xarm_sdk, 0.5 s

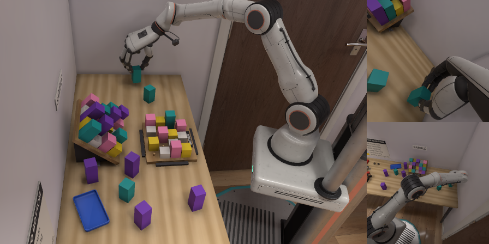R 751 -271 97, 12 -13 -98, 84 53 3, 30, tips 21 40 176, 34 91 178, 9 92 178, -14 60 80, -31 60 72. Base. Camera 381 932 892, 8 -75 -66, -97 -20 12
arm.set_servo_cartesian([751.1, -270.9, 96.9, 178.4, 9.9, 122.0])
arm.set_gripper_position(186)
arm.move_thumb(21.3, 40.4, 176.2)
arm.move_index(33.7, 91.4, 177.9)
arm.move_middle(8.9, 91.5, 177.9)
arm.move_ring(-14.0, 60.2, 79.9)
arm.move_little(-31.2, 59.7, 72.1)
base.move(0.0, 0.0, 0.0)

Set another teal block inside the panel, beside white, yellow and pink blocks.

arm.set_servo_cartesian([689.4, -267.9, 173.1, 178.2, 9.4, 112.9])
arm.set_gripper_position(94)
arm.move_thumb(24.4, 72.9, 165.3)
arm.move_index(31.5, 76.0, 173.0)
arm.move_middle(8.1, 76.2, 171.8)
arm.move_ring(-14.2, 60.5, 79.7)
arm.move_little(-30.6, 59.7, 71.9)
base.move(-0.1, -0.1, 0.0)
